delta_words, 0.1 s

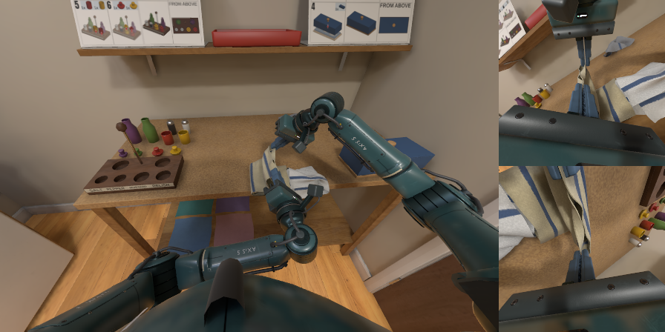R 90 324 473, -46 80 39, -88 -47 -9, 2. L 79 344 357, -13 1 99, 69 72 8, 2. Base. Head -6 41. Camera 476, 0 66 75, 100 0 0

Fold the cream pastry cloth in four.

R left 16 up 10 near 1 tipright 4 L left 13 up 10 near 1 tipaway 2 tipright 8 close 2 B500500500 E501500
